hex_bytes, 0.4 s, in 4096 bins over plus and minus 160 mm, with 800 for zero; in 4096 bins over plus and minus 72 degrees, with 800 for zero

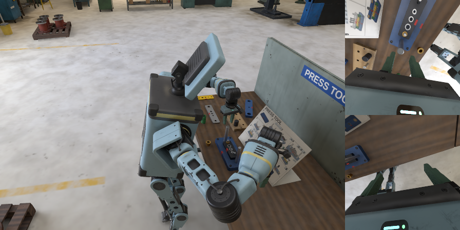R 363 772 613, 0 100 1, 6 1 -100, 110. L 355 885 1113, 1 100 0, -94 1 -34, 39. Base. Camera 1087, 0 60 80, 100 0 0

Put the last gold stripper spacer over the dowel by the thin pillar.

80080080080080080000034080F8097FF7FE91FA60800800800
